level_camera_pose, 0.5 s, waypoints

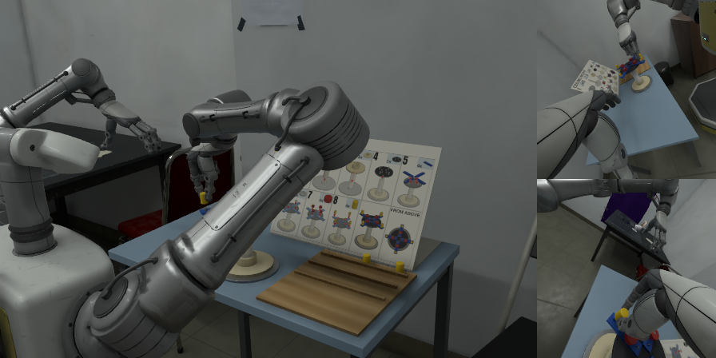R -164 406 1147, -1 100 2, -60 -2 80, 4, tips 16 36 134, 18 63 135, 7 49 68, -12 46 60. L -411 377 1430, 0 100 0, -93 0 38, 104, tips 6 35 118, 25 -136 118, 7 -137 118, -12 -138 114. Base. Camera 611, -1 31 95, 100 5 0
R459601537499600502440498580004t500500500i500500500m500500500r500500500 L397594608500600500407500538104t500500500i500500500m500500500r500500500 B500500500

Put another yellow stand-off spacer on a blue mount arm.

R459603537499600502440498580000t502516494i502484494r500500501 L397594607500600499408500539104
